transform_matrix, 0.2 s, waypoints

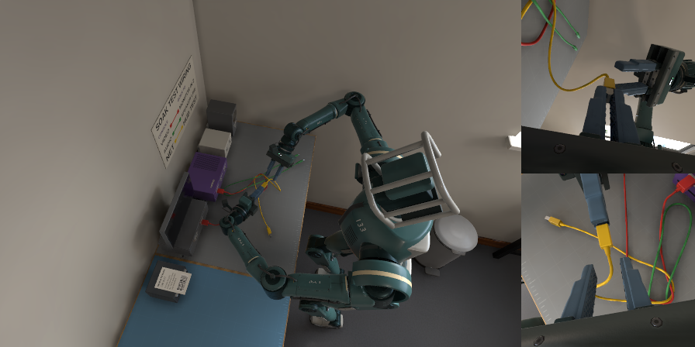R 444 -197 139, 26 57 -78, 91 -42 0, 28. L 477 -126 123, -40 -91 -6, -3 -6 100, 7. Base. Camera 373 539 1271, 9 -54 -84, -98 -21 4
right matrix: 0.324 0.909 0.261 0.444 0.709 -0.416 0.570 -0.197 0.627 0.000 -0.779 0.139; gripper: 0.028
left matrix: 0.916 -0.032 -0.400 0.477 -0.401 -0.055 -0.914 -0.126 0.007 0.998 -0.063 0.123; gripper: 0.007
base: 0.000 0.000 0.000

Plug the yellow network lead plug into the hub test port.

right matrix: 0.324 0.909 0.262 0.450 0.709 -0.417 0.569 -0.184 0.626 0.001 -0.780 0.138
left matrix: 0.916 -0.032 -0.400 0.477 -0.401 -0.054 -0.914 -0.126 0.008 0.998 -0.063 0.122; gripper: 0.000
